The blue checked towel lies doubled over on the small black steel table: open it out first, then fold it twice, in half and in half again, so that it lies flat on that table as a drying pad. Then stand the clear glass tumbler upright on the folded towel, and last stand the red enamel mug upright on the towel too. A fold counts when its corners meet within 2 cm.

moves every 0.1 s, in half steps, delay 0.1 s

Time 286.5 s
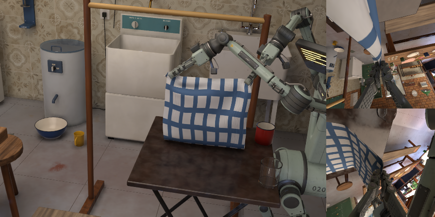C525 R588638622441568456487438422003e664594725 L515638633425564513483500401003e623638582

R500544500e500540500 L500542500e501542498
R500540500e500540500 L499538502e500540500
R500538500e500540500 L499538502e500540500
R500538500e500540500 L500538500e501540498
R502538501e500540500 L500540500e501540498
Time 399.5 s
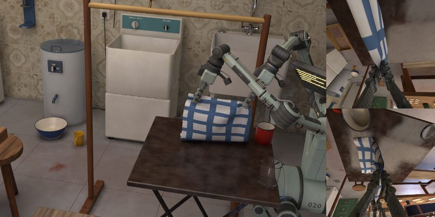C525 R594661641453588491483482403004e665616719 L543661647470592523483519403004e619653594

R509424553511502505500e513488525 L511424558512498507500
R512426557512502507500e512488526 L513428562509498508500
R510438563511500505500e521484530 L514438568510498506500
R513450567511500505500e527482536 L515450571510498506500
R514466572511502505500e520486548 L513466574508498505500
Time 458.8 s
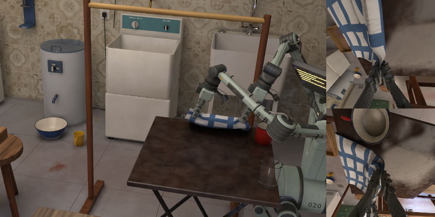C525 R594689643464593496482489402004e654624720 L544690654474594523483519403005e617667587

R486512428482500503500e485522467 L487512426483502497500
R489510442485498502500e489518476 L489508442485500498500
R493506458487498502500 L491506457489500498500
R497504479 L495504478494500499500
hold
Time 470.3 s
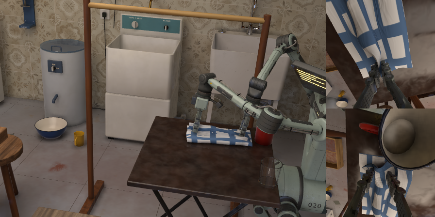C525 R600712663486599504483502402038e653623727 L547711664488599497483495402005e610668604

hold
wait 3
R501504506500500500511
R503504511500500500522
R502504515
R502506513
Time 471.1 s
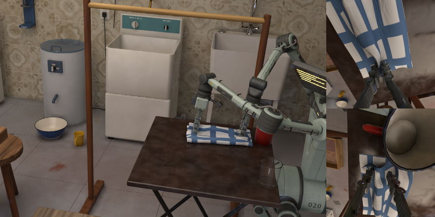C525 R600712664486599504483502402038e653623728 L547711664488599497483495402005e610668604

R502506508
hold
hold
R499502502
hold
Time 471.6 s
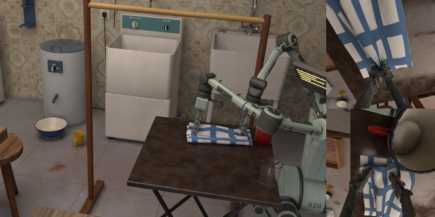C525 R600713665486599504483502402059e654623729 L547711664488599497483495402005e610668604

hold
L498502496488496500510
L497502493478492501525
L499500490487492502500
L498500485500492500500
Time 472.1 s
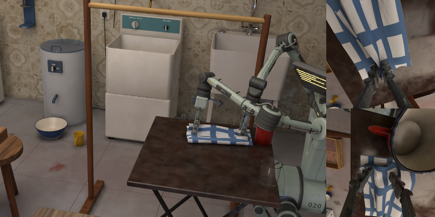C525 R600713666486599504483502402059e653623729 L547711663488598487487486402018e609667607

L498502487506490499500
L499504497507492500500
L501504498513496498500
L499506497520498498500
L499508494522500499500
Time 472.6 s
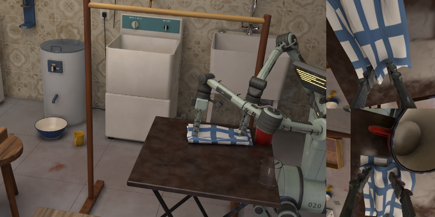C525 R600713666486599504483502402059e653623729 L546712661489599497493497400030e610669602

L499506497517500499500
L499506497511500497500
hold
hold
hold
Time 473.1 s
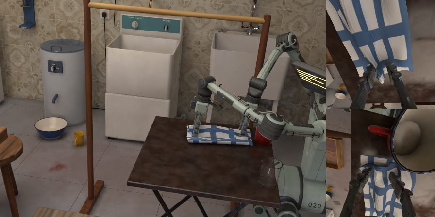C525 R600713666486599504483502402059e653623729 L546712661490599507493506400030e611671598

hold
L500506500503500499500
L499506497507500500490
L499506494508500498490
L500506493506500499490
L498508492504500500500
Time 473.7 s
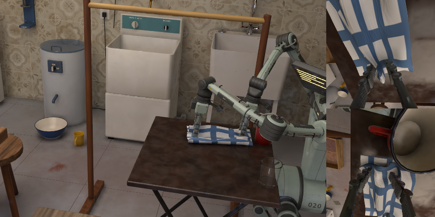C525 R600713666486599504483502402059e653623729 L546712660490599511493510401030e612672596

L498508492503500499500
L500508496497500498490
L498508499488500500494
L499508502480500502500
L499510502476500501493
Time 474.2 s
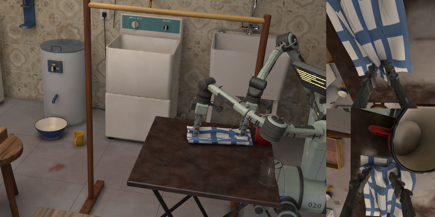C525 R600713666486599504483502402059e653623729 L546712659490599507493507400019e611671598

L499508502481500500500
hold
hold
hold
hold
hold
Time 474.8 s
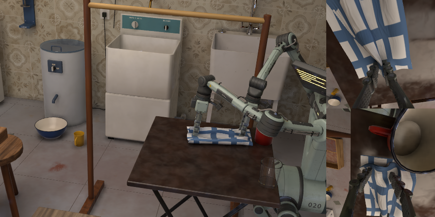C525 R600713666486599504483502402059e653623729 L546712660489599497493497400014e610670601

L499504497502500501500
L499500497504500500493
L498502499503500499493
L497504501501500498493
L498504499500500500494
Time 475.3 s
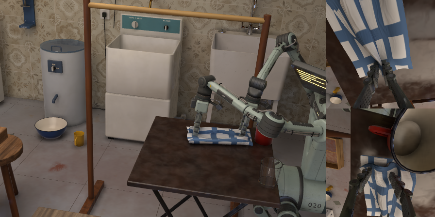C525 R600713666486599504483502402059e653623729 L546712659489599500493499400005e610670600

hold
L498494496
L498484492498500499500e504484500
L498478487498500499490
L498476485
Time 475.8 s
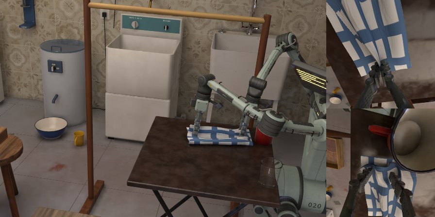C525 R600712666486599504483502402058e653623729 L546709658490599499493498400004e611668600

L497486489
hold
hold
hold
L499500494499498502512
L499498490497496501526
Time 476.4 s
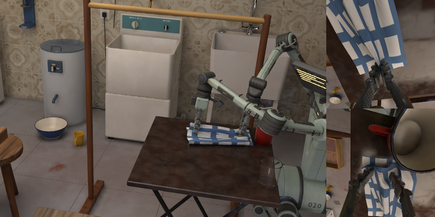C525 R600713666486599504483502402058e653623729 L546707656490599499493498400004e612667599

L498500487493494500500
L498504487492494502500
L500512493493494500500
L499518497494496499500
L499522502498498499500
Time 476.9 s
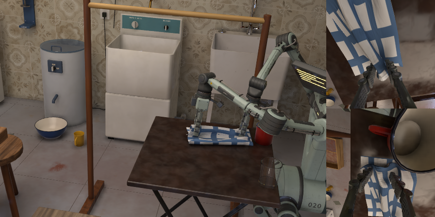C525 R600713666486599504483502402059e653623729 L546708653489599493499492400030e611667600

L500520500504498500500
L499516497507500500500
L499512497509500501500
L500508500
hold
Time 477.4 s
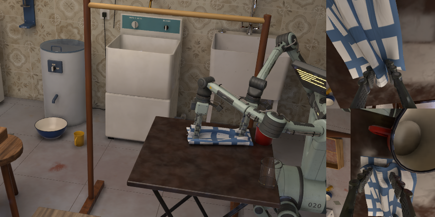C525 R600712666486599504482502402059e653623729 L546712653489599497499497400030e612670597

hold
hold
L501508503501500498508
L500508507504500498518
L499508509
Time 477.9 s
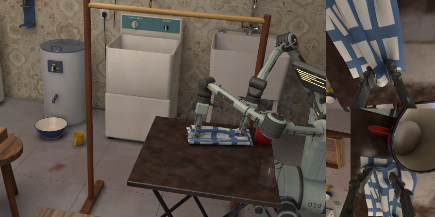C525 R600713666486599504483502402059e653623729 L546712654490599499499499400030e612670597

L500508512502500501527
L500508512
L500510512500500500528
L498510511
L499508509
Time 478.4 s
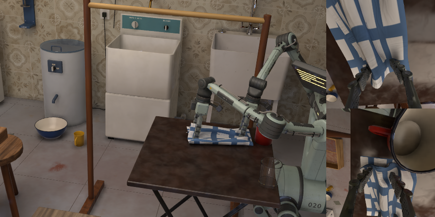C525 R600713666486599504482502402059e653623729 L546713657489599499500499400063e611670598

hold
hold
hold
L500510504501504498510
L500512507501506498520
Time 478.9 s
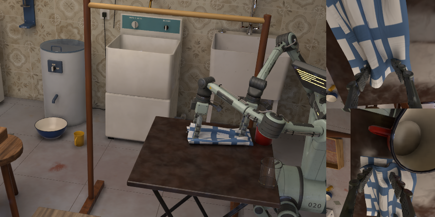C525 R600712666486599504482502402059e653623729 L546713658489599499499499400064e611671599

L501514510501506498500
L500516512501504498530
L500520512501504498500
L501518510
L501510506502502501500
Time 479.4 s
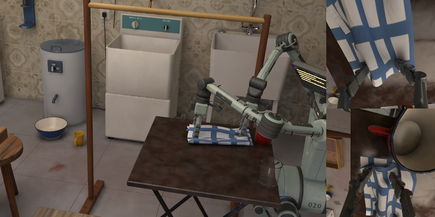C525 R600713666486599504482502402059e653623729 L546715660490599500495499400094e610672600

hold
L499508502500502500497
hold
L500506500501500498508
L500506500
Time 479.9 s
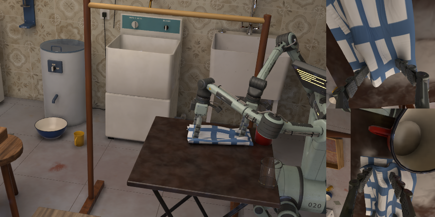C525 R600712666486599504482502402059e653623729 L546715660489599500494499400092e610672600

hold
hold
hold
hold
L501502503493500500497
L501496503483500501490
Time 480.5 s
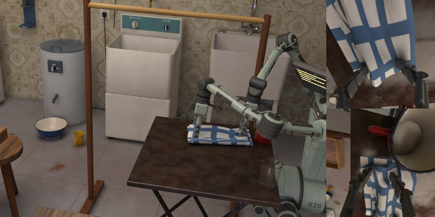C525 R600713666486599504482502402059e653623729 L546715660489599498494497400092e610671601

L500488507474498500490e492474547
L502482513473498502490e491468556
L501486517477498502500
L500492514486498500472
L500498507503498499500
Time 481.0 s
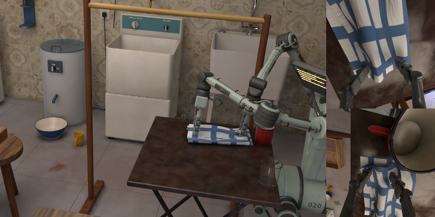C525 R600713666486599504482502402059e653622729 L546711664489597478496477403078e608665613

L499504497522498499500
L498512492532500498500
L500514493533500500500
L500510496522500499500
hold
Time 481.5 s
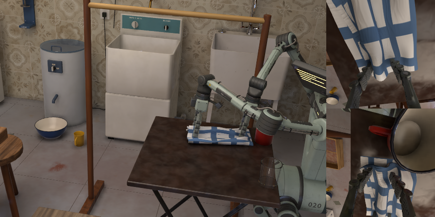C525 R600713666486599504482502402059e653622729 L546712663489599500497500400057e610670602

L499506502
hold
L500506500500500500510
L500508504500502500500
L500510507503504499520
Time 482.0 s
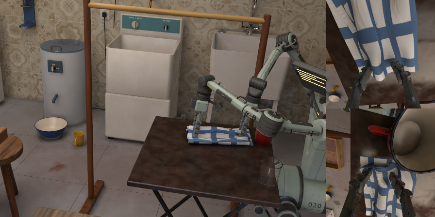C525 R600712666486599504482502402059e653622729 L546712663489599500496500400057e610670602

L501512510503504499500
L499514509500504500521
L501512510500504500500
L501510510500504500510
L501512510
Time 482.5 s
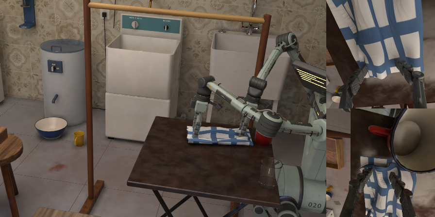C525 R600712666486599504482502402059e653622729 L547714665489599501493501400092e609671603

L499512509
L500508507500502500500
L500510504
hold
L500508500501500498500
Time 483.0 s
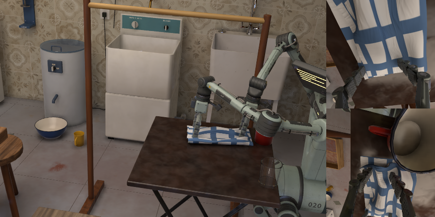C525 R600712666486599504482502402059e653622729 L547715667489599501492500400097e609671604

hold
hold
L499508502501500498497
R500494500e502490497 L499500502501500498496e501490498
R500478500e502474497 L500484500502500501509e502474497
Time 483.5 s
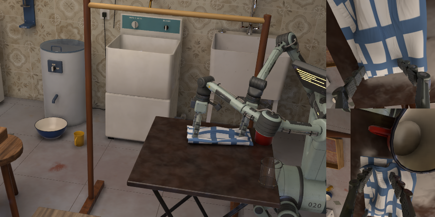C525 R601712666486599504482502402059e654622729 L547715667490599501492500400097e609670604

R500462500e503462499 L500466500502500501490e502462497
R500448500e503458502 L500450500e500456500
R500510500e494500499 L500510500500500500503e499504497
Re497528498 Le499530497
hold
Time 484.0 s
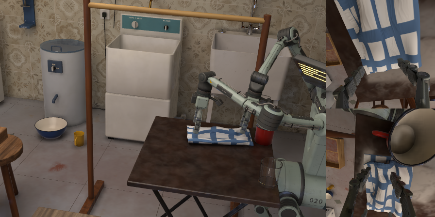C525 R600710666487599505483502402060e653619729 L546714666490599501492501400096e609668603

hold
hold
L498504499
R500492500e500492500 L500492500e500490500
R500472500e500474500 L502472501e500474500
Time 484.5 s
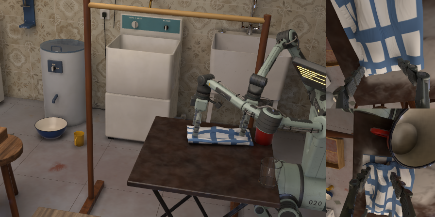C525 R601708666486599505483502402060e654618729 L547711667490599502492501400097e609667604

R500456500e500460500 L500458500e500460500
R500450500e502456501 L500450500e499454502
R500452500e502458501 L500452500e499456502
R500458500e500460500 L500458500e500460500
R500462500e500460500 L500462500e500460500
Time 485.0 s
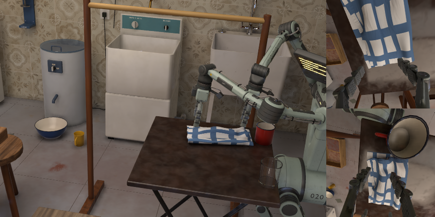C525 R601695666486599504482502402060e654607729 L547699667489599502492501400097e609655604

R500468500e498462499 L500468500e499464497
R500482500e497472498 L500482500e499476497
hold
hold
hold
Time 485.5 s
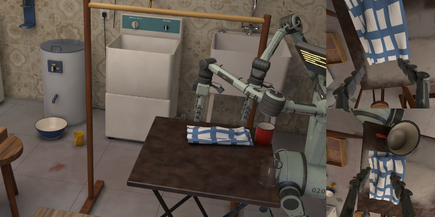C525 R601691666486599505483502402060e654601729 L547695667490599501492501400097e609650603

hold
R515490514 L514492497500500500483
R532480532 L529488495498498499500
R547472546 L542480493
R553468552e547468553 L545480492499498497500
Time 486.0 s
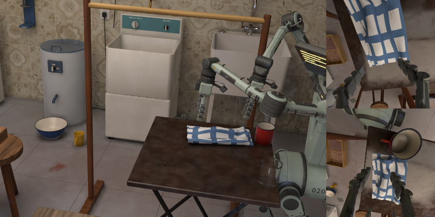C525 R607687672486599504482502402060e659597736 L552692666489599501493500400095e610649600

R557470557e552470556 L545482493500498496475
R559474560e541482570 L542484493499498497500
R559478560e530494580 L537488497499498497500
R560482563e524506586 L532492498
R560486563e527512585 L528496496500500496500
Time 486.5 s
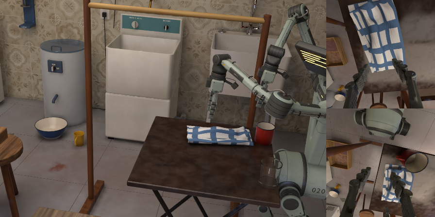C525 R623681688485599504483501402060e670593756 L563688664491600500495500400070e613647594

R560488563e527518585 L527496498
R557488559e525522581 L525496497499500497500
R554490557e521528576 L524496499499500497500
R544492546e515530563 L519496500499500497500
R531494533e513522543 L514498500499500497500
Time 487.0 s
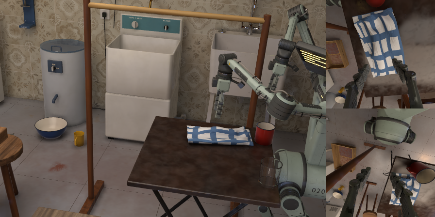C525 R638678704485599504483501402060e677599778 L570687664494600500495500400070e614647592

R516498517
R506500506
hold
hold
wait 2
L500498500
